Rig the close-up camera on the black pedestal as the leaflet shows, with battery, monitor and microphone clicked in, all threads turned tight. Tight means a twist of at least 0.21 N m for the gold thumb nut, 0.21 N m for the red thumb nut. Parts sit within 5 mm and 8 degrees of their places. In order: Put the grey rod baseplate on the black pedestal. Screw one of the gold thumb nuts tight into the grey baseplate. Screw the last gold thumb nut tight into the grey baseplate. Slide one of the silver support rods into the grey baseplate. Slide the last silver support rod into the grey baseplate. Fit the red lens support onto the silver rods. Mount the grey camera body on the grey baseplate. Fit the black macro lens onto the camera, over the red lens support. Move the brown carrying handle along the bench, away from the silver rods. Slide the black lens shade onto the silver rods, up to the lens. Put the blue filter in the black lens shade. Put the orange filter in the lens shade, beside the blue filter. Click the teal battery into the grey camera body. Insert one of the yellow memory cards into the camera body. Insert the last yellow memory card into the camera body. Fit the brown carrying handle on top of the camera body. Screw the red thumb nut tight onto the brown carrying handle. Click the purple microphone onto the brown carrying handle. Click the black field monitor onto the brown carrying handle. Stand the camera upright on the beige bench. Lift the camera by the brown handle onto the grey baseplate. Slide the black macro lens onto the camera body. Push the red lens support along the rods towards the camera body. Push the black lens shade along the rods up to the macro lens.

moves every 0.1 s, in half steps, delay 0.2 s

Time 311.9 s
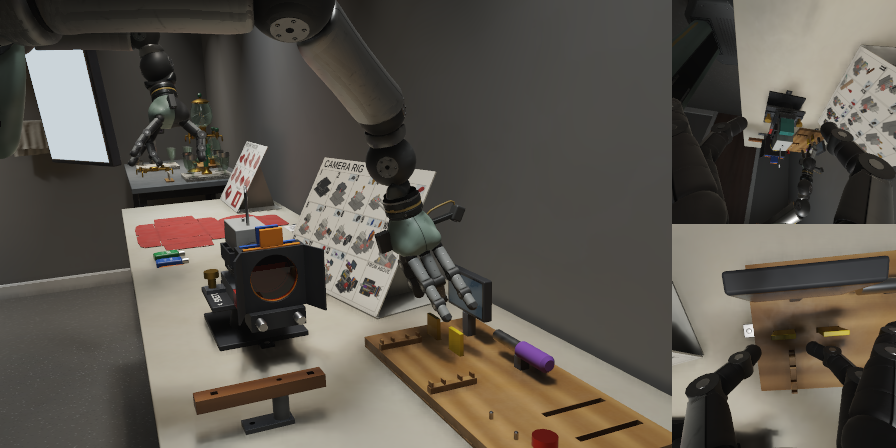C512 R538584491524597510534501406049t500466645i523600632m500532646r477602630e492474427 L416533599526587458586499551080t500550644i523398630m500452646r477398629e325460609

R500498494 L502498494
R501500493
L500496494
hold
hold
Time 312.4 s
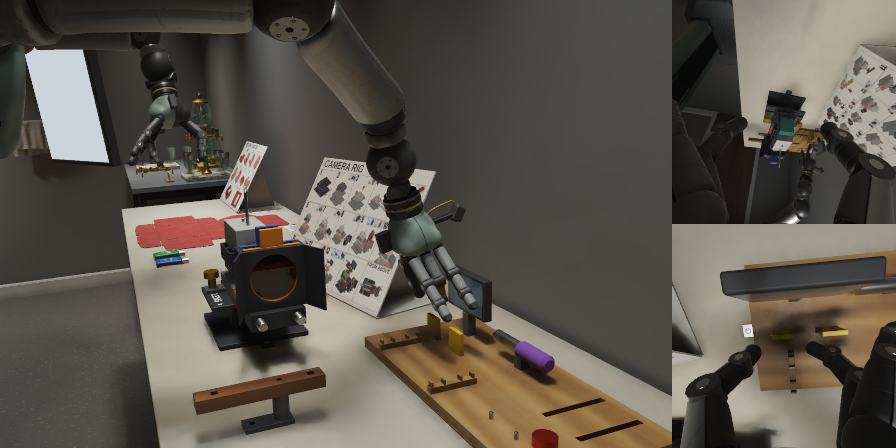C512 R538585490524597510534501406049t500466645i523600632m500532646r477602630e492475427 L416533598526587459586499551080t500550644i523397629m500452646r477398629e326460609

R498502499
R499506502
R500514503
R502522501500498500500
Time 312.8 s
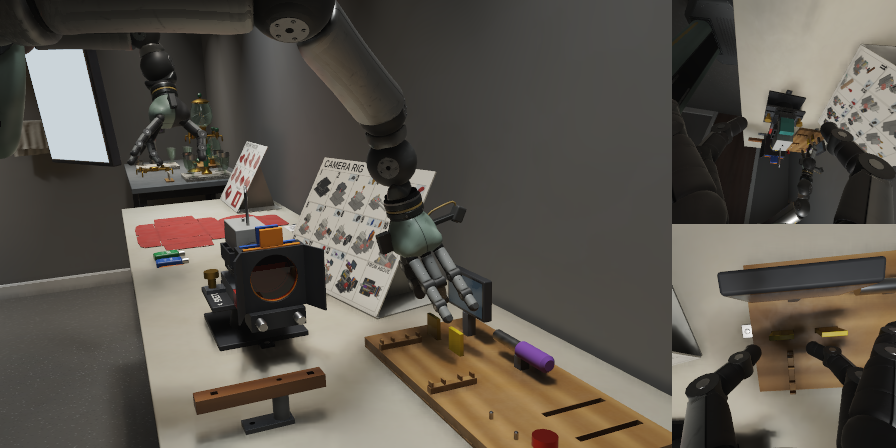C512 R538585490524597510534501406049t500466645i523600632m500532646r477602630e492475427 L416533598526587459586499551080t500550644i523397629m500452646r477398629e326460609

R504526501
R503526503
R502522501
R503514500
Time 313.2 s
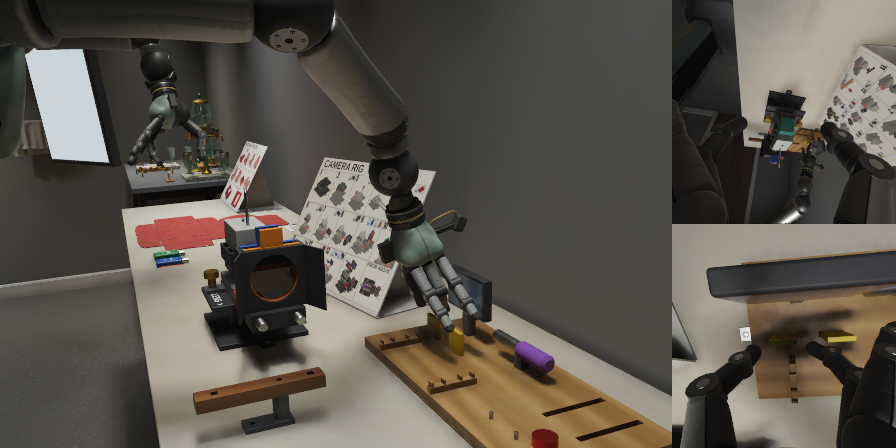C512 R539590491523597510535501406049t500466645i523600632m500532646r477602630e492479430 L416533598526587459586499551080t500550644i523397629m500452646r477398629e326460609

hold
hold
hold
Rt500503500i500503497m500497500r500501499
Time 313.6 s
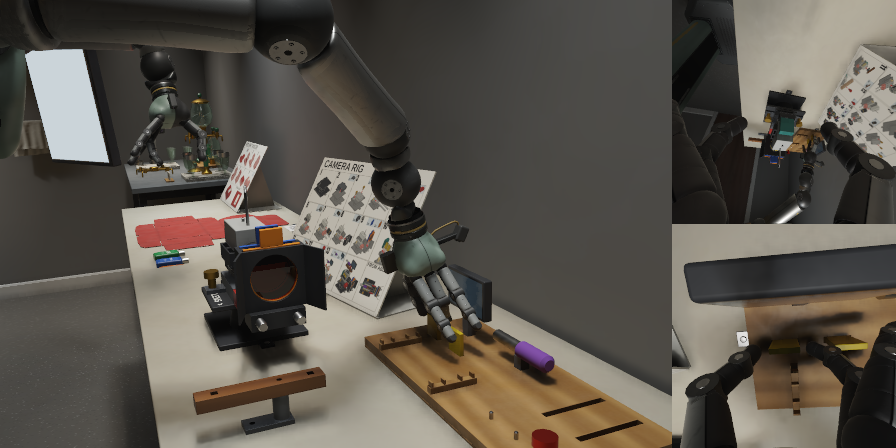C512 R539593492523597510535501406049t500466645i523600632m500532646r477602630e491480431 L416533598526587459586499551080t500550644i523397629m500452646r477398629e326460609

Rt500507500m500493500
Rt500510500m500490500
R500500497500502500500t500512500m500489500
Rt500502500m500498500
R497498497500500500500t500506498i500502498m500490497r500499500
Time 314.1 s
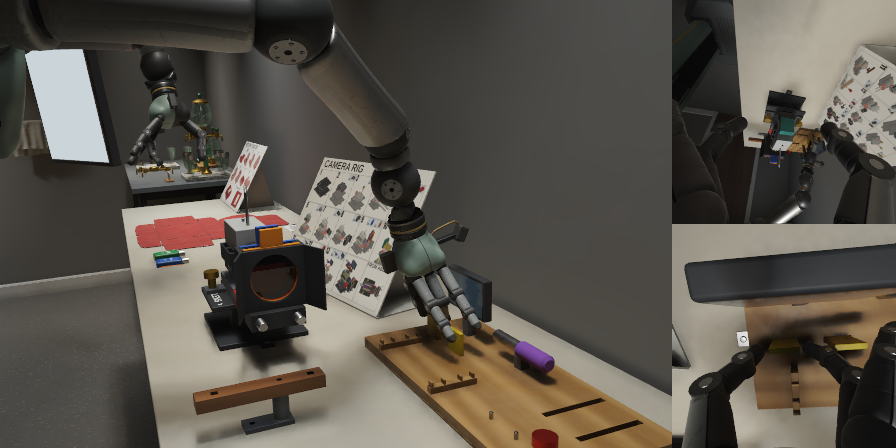C512 R539593492524597510535501406035t500472645i523599632m500525646r477601631e491480431 L416533598526587459586499551080t500550644i523397629m500452646r477398629e326460609

R498498496t500512496i500499501m500480493r500497503
Rt500517494i500496503m500475490r500494505
Ri500494504r500494505
Rt500518494i500494505m500475490r500494505
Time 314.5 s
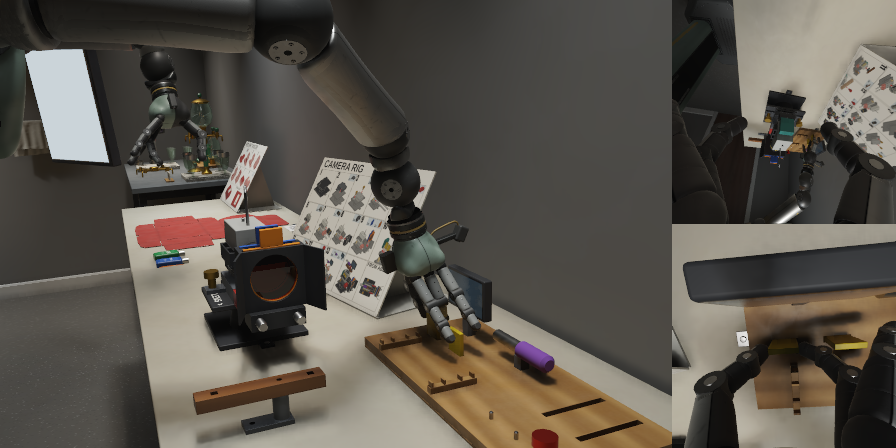C512 R539593492524597510534501406029t500475645i523598634m500521646r477598633e491480431 L416533598526587459586499551080t500550644i523397629m500452646r477398629e326460609

Rt500517494i500493504r500494504
R498494499i500493504
R498486499i500493504r500497502
R500476497i500493504r500495503
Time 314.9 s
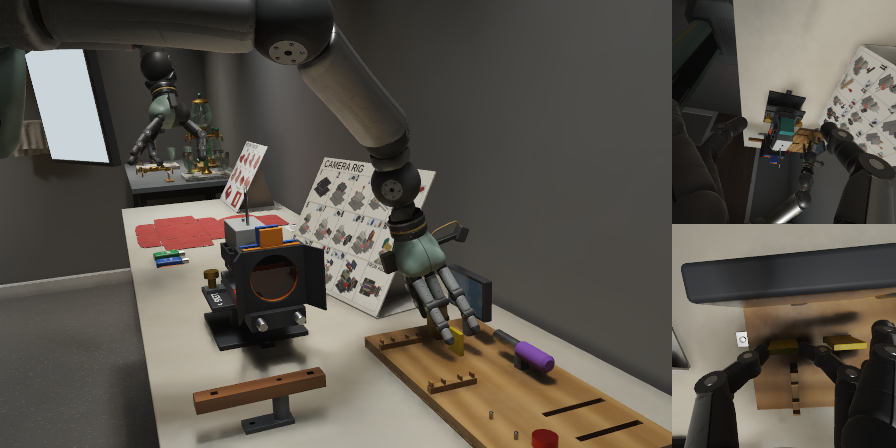C512 R539593492523597509534501406028t500476644i523590639m500521646r477590639e491480431 L416533598526587459586499551080t500550644i523397629m500452646r477398629e326460609

R497466497i500493504
R491450498
R484438497
R470430498i500498501r500498501
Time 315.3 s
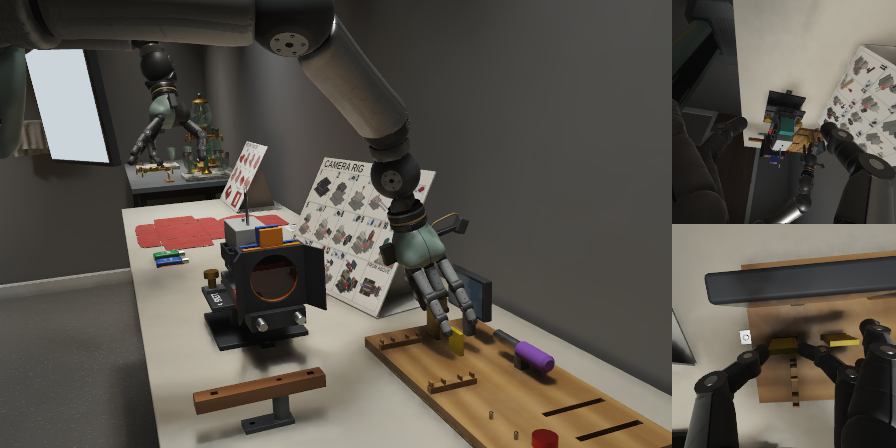C512 R539587492524597510534501406028t500476644i523582644m500521646r477586642e492475429 L416533598526587459586499551080t500550644i523397629m500452646r477398629e326460609

R456424499498500499500
R440416498
R428414498498500499500i500499500r500498501
R422412501
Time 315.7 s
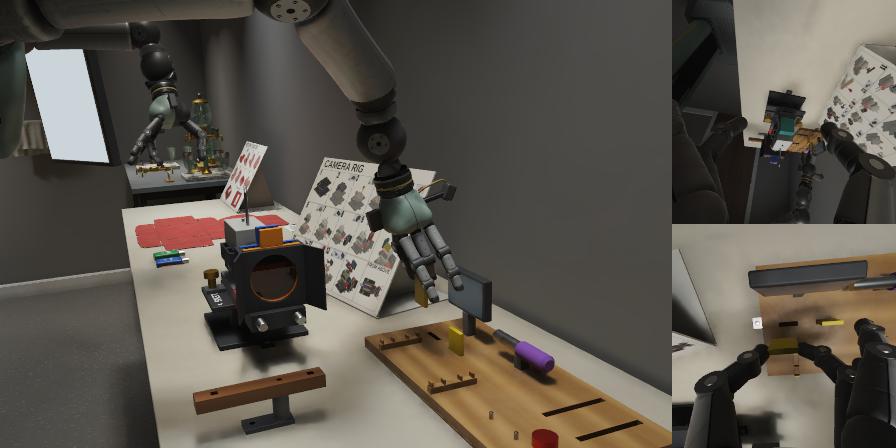C512 R532571492525596509534500406028t500476644i523579645m500521646r477584643e492465422 L416533598526587458586499551080t500550644i523397629m500452646r477398629e326460609

R416410502498500499500e492446493
R415418503497500497500i500499500r500498501e490444505
R411426505
R403436511e487444524
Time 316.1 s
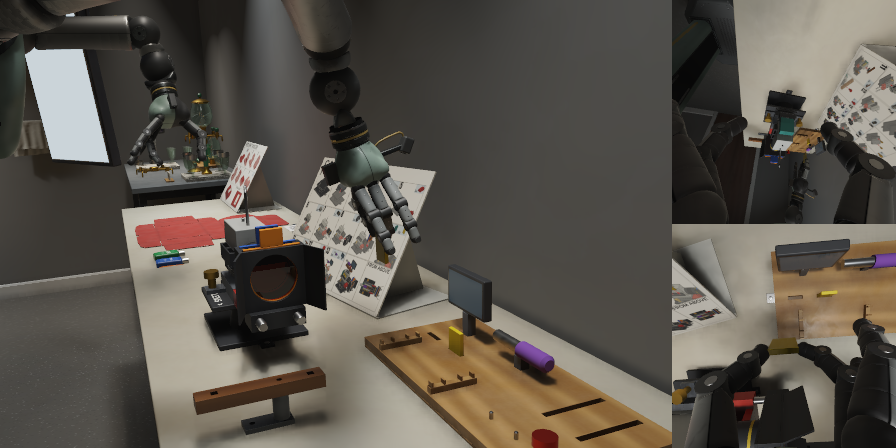C512 R514552492527596509534499406028t500476644i523578645m500521646r477583643e490454419 L416533598526587458586499551080t500550644i523397629m500452646r477398629e326460609

R398450514e483436538 L500498497
R389462518e477432551
R385470519500500500500e473440561
R385476522e468440570
